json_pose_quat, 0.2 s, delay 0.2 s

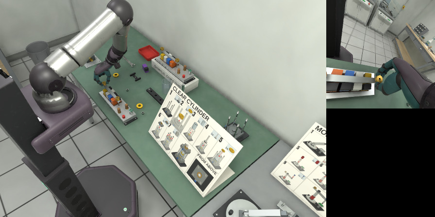R 397 192 92, -4 0 -100, -79 62 3, 16, tips 13 30 124, 24 59 126, 6 62 125, -10 43 56, -22 42 51. Base. Camera -174 -697 1009, 51 41 -75, 63 -78 0
{"arm": {"position": [0.397, 0.192, 0.092], "rotation": [0.016, 0.438, -0.899, -0.009], "gripper": 0.016, "thumb": [0.013, 0.030, 0.124], "index": [0.024, 0.059, 0.126], "middle": [0.006, 0.062, 0.125], "ring": [-0.010, 0.043, 0.056], "little": [-0.022, 0.042, 0.051]}, "base": [0.000, 0.000, 0.000]}

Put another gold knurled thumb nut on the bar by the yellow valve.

{"arm": {"position": [0.398, 0.193, 0.092], "rotation": [0.007, -0.097, -0.995, -0.018], "gripper": 0.001, "thumb": [0.018, 0.047, 0.119], "index": [0.022, 0.048, 0.122], "middle": [0.006, 0.056, 0.123]}}
